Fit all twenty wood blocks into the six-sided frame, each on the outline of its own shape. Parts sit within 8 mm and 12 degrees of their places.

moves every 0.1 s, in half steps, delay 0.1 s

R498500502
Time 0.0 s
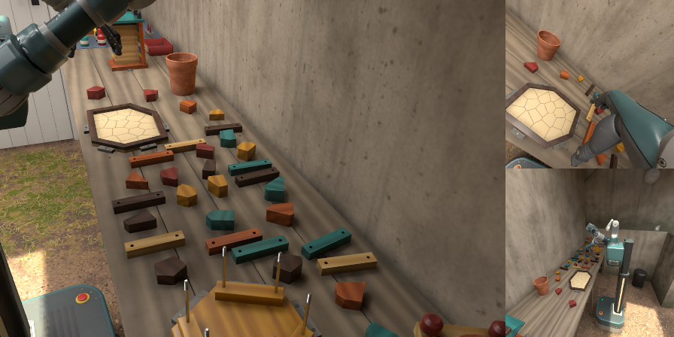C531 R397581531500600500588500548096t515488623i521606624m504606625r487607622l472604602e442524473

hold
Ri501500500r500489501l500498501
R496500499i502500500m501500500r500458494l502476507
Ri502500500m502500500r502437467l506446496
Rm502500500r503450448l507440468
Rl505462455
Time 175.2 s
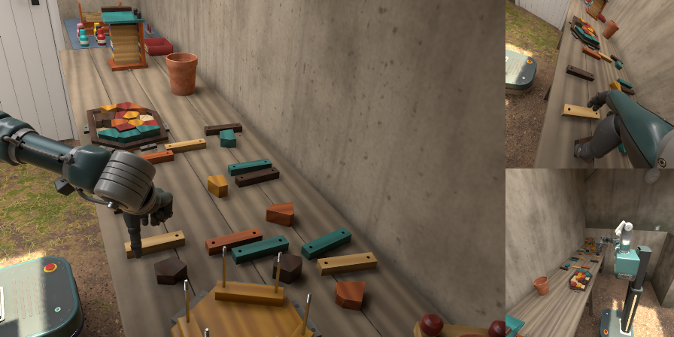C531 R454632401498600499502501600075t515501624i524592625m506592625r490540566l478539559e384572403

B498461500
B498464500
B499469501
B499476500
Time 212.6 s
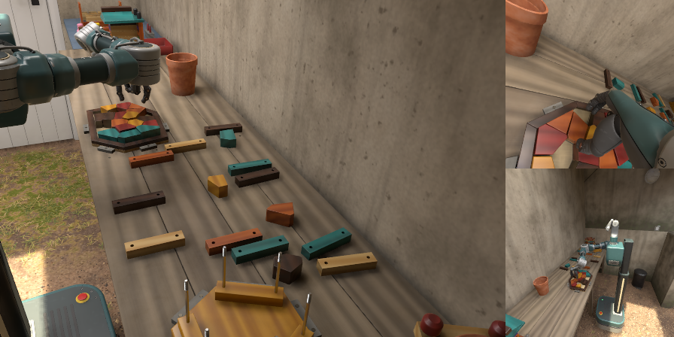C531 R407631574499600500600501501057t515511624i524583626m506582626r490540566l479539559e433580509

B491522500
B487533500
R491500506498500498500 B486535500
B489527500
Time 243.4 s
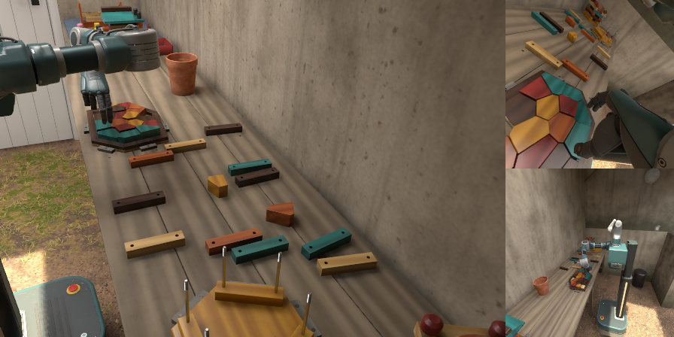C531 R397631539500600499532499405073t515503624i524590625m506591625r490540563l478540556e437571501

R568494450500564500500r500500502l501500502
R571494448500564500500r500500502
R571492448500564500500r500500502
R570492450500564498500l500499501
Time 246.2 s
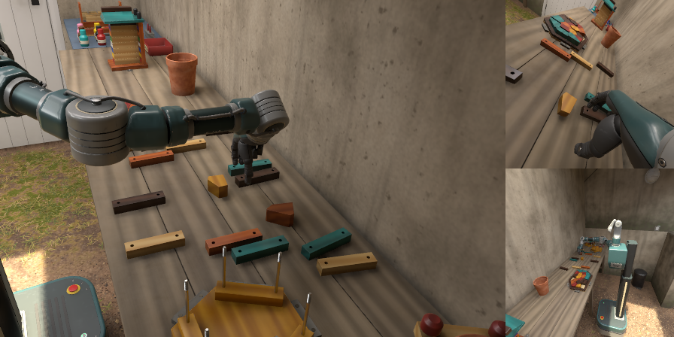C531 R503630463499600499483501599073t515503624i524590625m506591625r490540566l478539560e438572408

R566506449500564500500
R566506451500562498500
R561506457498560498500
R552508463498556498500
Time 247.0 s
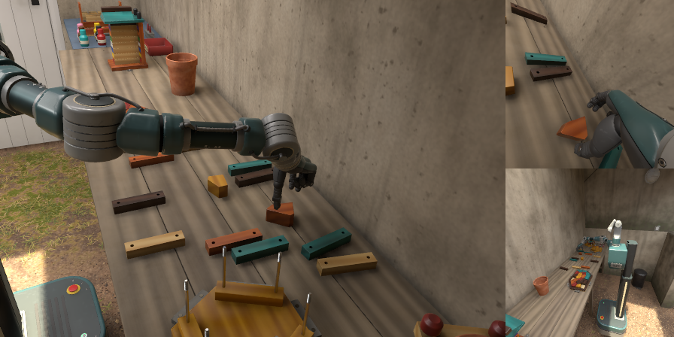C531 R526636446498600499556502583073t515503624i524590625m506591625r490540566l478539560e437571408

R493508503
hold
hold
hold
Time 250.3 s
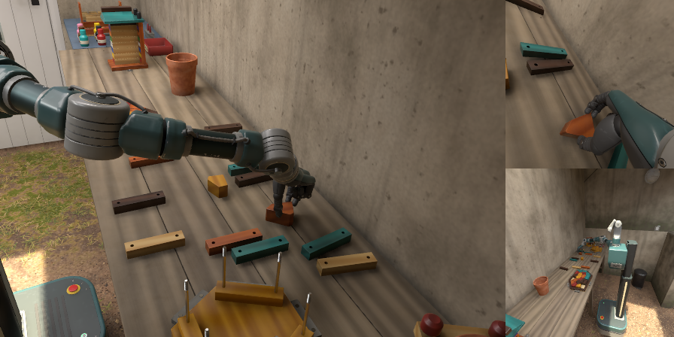C531 R526642447499600499556501583043t515516624i524573625m506574625r490540559l479540553e438573408

R480438519500510500500r500501498l500501498
R462436540500516500500
R443446563500524500500
R426462582500530500500r499501499e475468471
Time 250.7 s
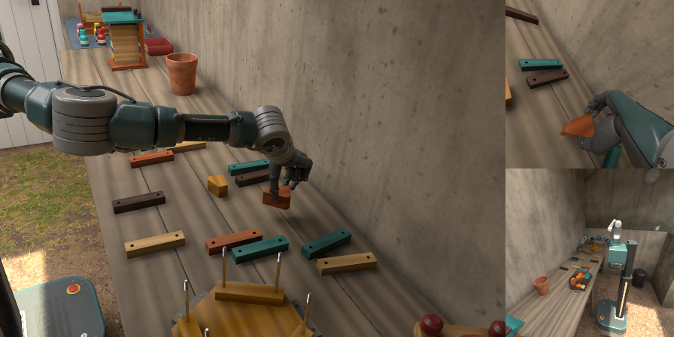C531 R520629453499600499563501578042t515516624i524573625m506574625r490542556l478541551e432567401

R415478596500532500500e481474480
R409488603500532502500
R409492603500534502500
R409492603502534500500
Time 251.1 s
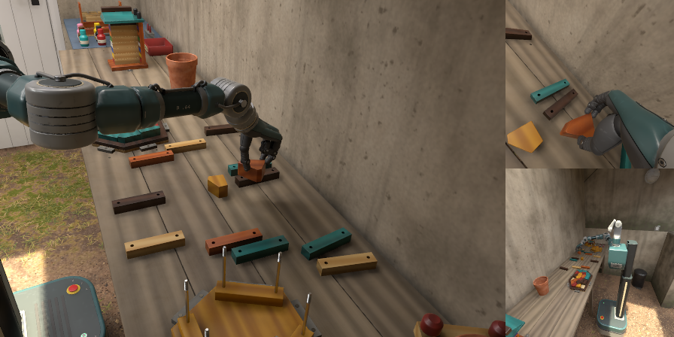C531 R503625473499600499579502562042t515516624i524573625m506574625r490542556l478541551e430562399

R407490603502534500500e526476537
R409492603502534500500
R409494603500534500500
R409498603500534502500
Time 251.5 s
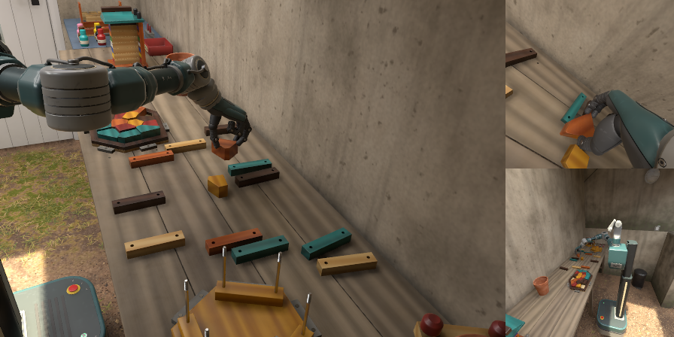C531 R485623494500600499591500541042t515516624i524573625m506574625r489542556l478541551e437557410

R409498603502534502500e547470607
R409498603502534500500
R408500601500534500500
R408504601500534502500e527488648
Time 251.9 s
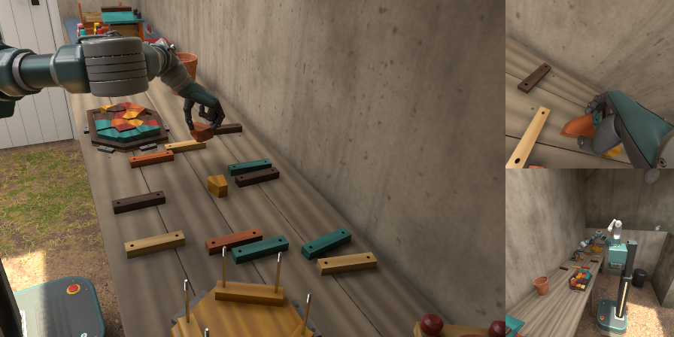C531 R466623516500600500598500517042t515516624i524573625m506574625r489542556l478541551e447552435

R409504603500534502500e514490655
R409504603500534500500e498496660
R408506601500532500500e485506658
R408508601500532500500e474516650
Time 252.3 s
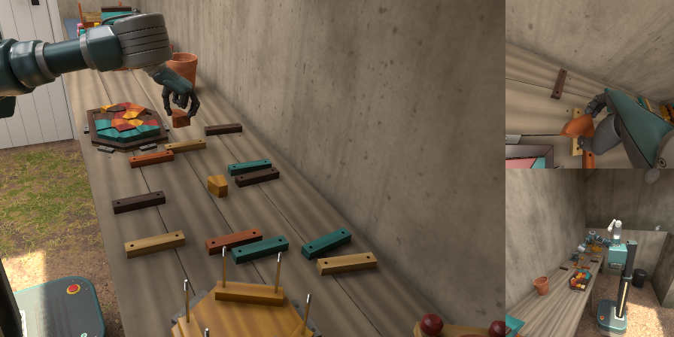C531 R448624537500600499600500493042t515516624i524573625m506574625r489542556l478541551e447551469

R408508601502532500500e460522645
R410510599502532500500e447526641
R415510594500532500500e444542624
R426512580500530500500e448566602
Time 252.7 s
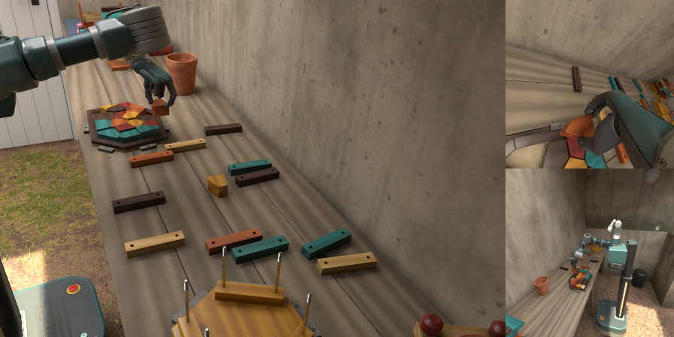C531 R430626559500600500595500469042t515516624i524573625m506574625r489542556l478541551e437557498

R442514560500524500500e458572573
R465514536502516500500e471554545
R483510517502508500500
R495504505
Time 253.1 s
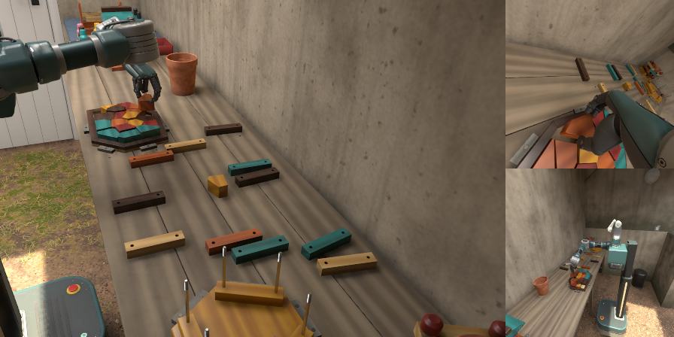C531 R419629570500600500589500455042t515516624i524573625m506574625r489542556l478541551e431568509

R498502500
hold
hold
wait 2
R500498498
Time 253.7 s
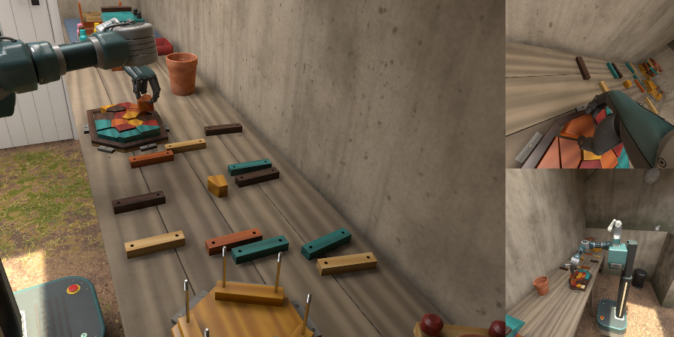C531 R419629571500600500589500454042t515516624i524573625m506574625r489542556l478541551e431568509

hold
R500500498
R498500498
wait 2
R498510500500502500500
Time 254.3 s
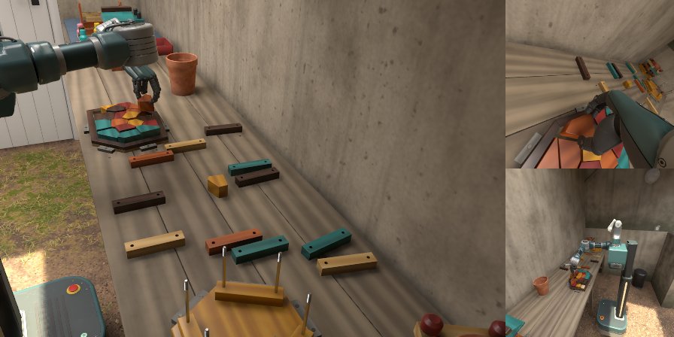C531 R419629570500600500589500454042t515516624i524573625m506574625r489542556l478541551e431568509

R498520500
R496524499500502498500
R496522499
R496516497
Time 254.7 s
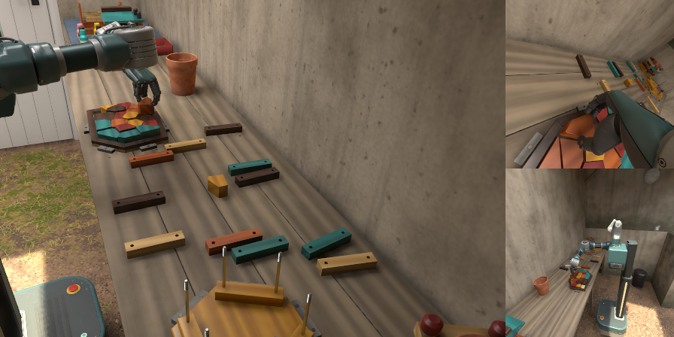C531 R419633570500600500588500453042t515516624i524573625m506574625r489542556l478541551e430571509

R494512497
R494512497
R496512499e500520498
R498512500e500526498
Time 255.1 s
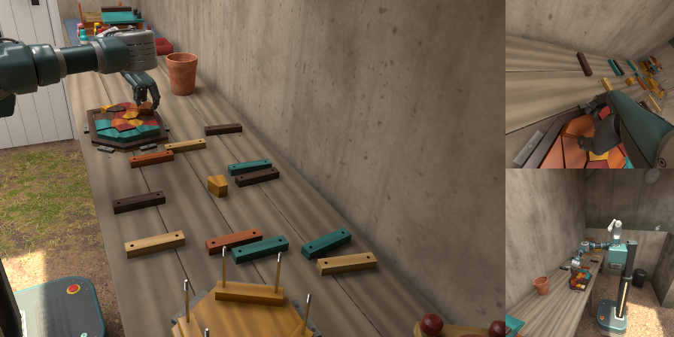C531 R419637570500600500588500453042t515516624i524573625m506574625r489542556l478541551e430573509

R498514500e500522498
R498514500e500516498
R500510500
hold
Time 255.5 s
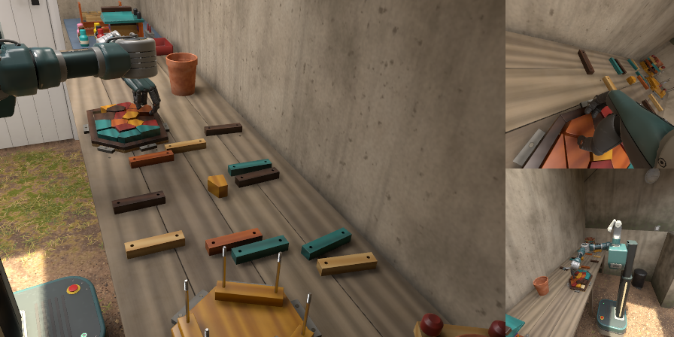C531 R419639570500600500588500453042t515516624i524573625m506574625r489542556l478541551e430577509

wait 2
Rt500505500i499497500m501498500
R498500500500502500500t500499500i500499500m500499500
Ri500501500m500501500
Rt500499500i500502500m500502500
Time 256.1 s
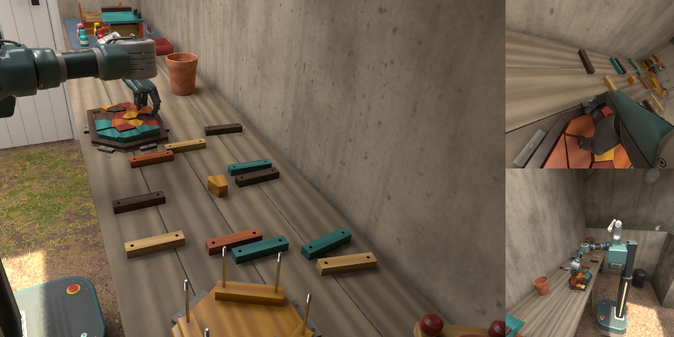C531 R419640570500600500588500452044t515514625i524573625m506574625r489542556l478541551e430577509

R496498499t500498500i500503500m500503500
R496496499t500497500i500503500m500503500
R498486500t500493500i500510500m500509500r500500503l500499503
R501476496500498500500t500489500i500514500m500514500r500499504
R504466489500500500500t500490500i499514500m500513500r500498507l501498506
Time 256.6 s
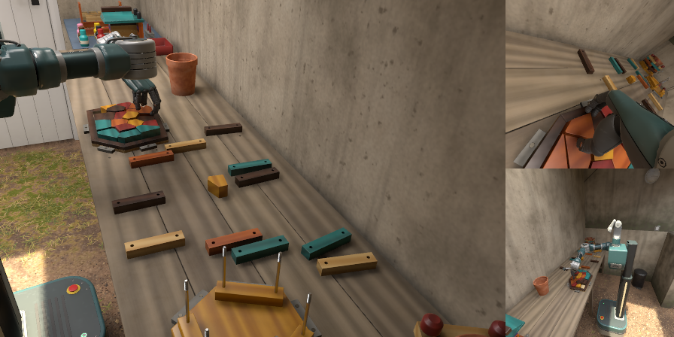C531 R419638570500600500588500453058t515509625i524582625m506582625r490542558l478541552e431576509

R512462478500504500500
R531470453500510500500r500500504l500500503e532472461
R548480430500516500500r500500502l500500502
R564486406500520500500r500500502
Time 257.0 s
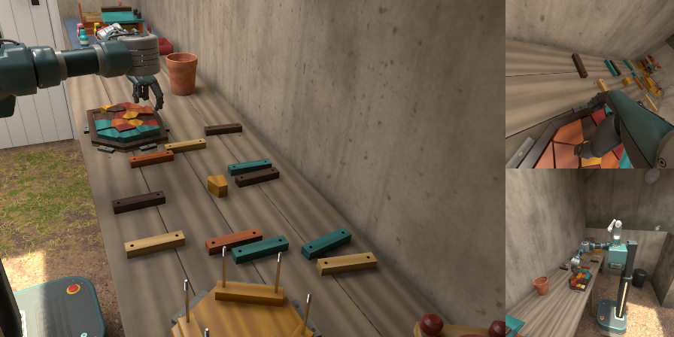C531 R423632563500600500586500449077t515501625i523593625m506592625r490541564l478540557e437571501

R573490392498520500500
R579490385498520500500r500500501l501500501e532374408
R577490384500520500500e515344411
R579488383500524500500e513398401
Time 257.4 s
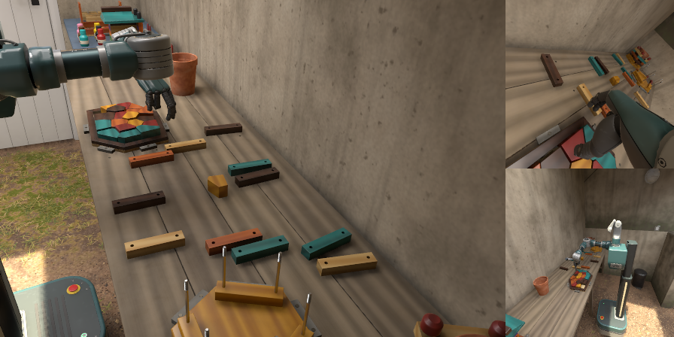C531 R439630540501600500578499437077t515500625i523593625m506592625r490541565l478539559e444552481

R577496384500522502500r500500501e521470390
R581498385498520500500e517488387
R581500385498520500500e511498390
R576502386498522500500e504502391
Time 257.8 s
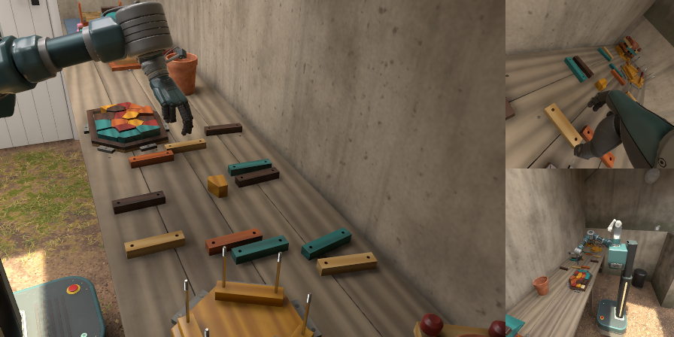C531 R456629515500600500567500426077t515500625i523593625m506592625r490541566l479539559e448548457

R576502386498522500500e500514392
R576506386498520498500e495524395
R576508386498520498500e489524404
R571510395500520500500e486518422
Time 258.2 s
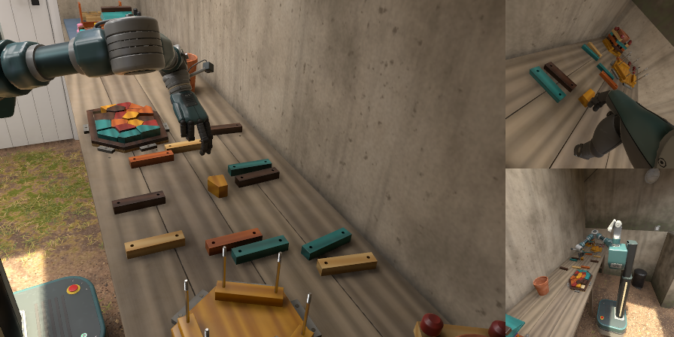C531 R472630491500600500555500416077t515500625i523593625m506592625r490541566l479539559e447552435

R559510411500518500500e487514441
R542516437498514498500
R525522462498510498500
R509520483
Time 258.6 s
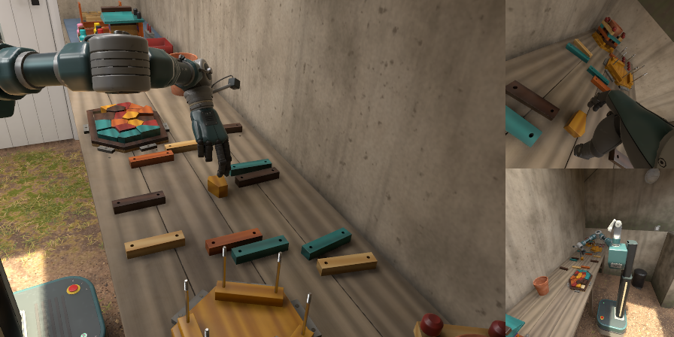C531 R484634474499600499544500410077t515501625i523593625m506592625r490541566l479539559e445555426

R501514494
R498508500
hold
hold
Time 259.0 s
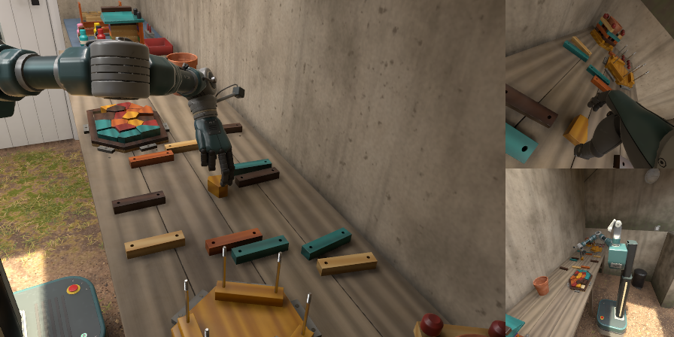C531 R485637472499600499543500410077t515501625i523593625m506592625r490541566l479539559e445556426

hold
hold
hold
R495498503
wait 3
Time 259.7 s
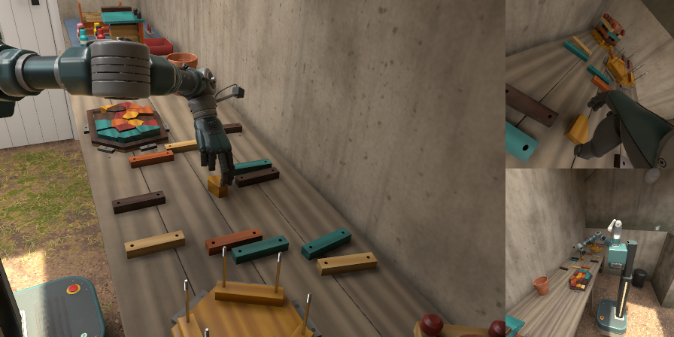C531 R485637473500600499543500410077t515501625i523593625m506592625r490541566l479539559e445556426

R498504502t500502500i500497500m500497500
R496510501t500504500i500495500m500495500
R495516503m500495500
R497520504t500504500i500495500m500495500
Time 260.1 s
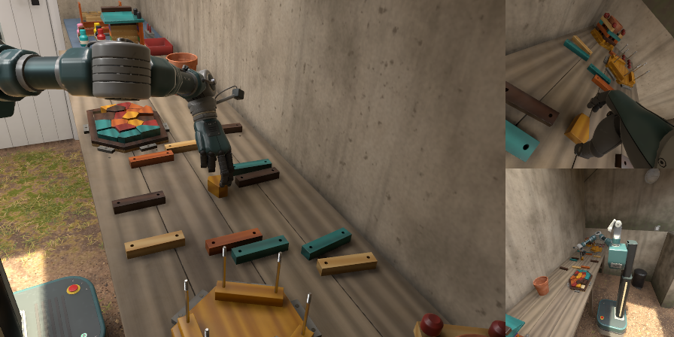C531 R484639473499600499543500410069t515504625i523588625m506588625r490541566l479539559e445557426

R498520502t500504500i500495500m500495500
R498516500t500504500i500495500m500495500
Rt500504500i500495500m500495500
Rt500504500i500495500m500495500
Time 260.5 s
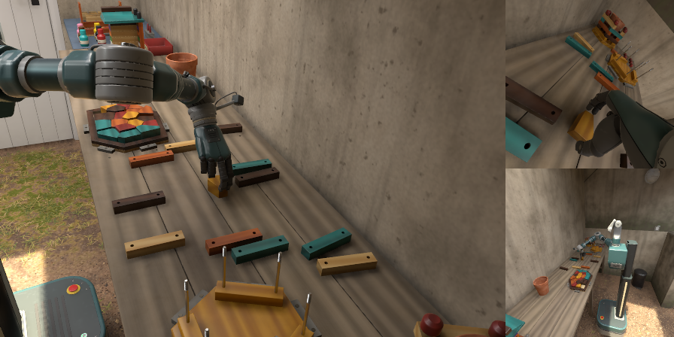C531 R485642473499600499543500410059t515508625i523582625m506582625r490541566l479539559e446558427

Rt500504500i500495500m500495500
Rt500504500i500495500m500495500
Rt500504500i500495500m500495500
Rt500499500i500495500m501500500
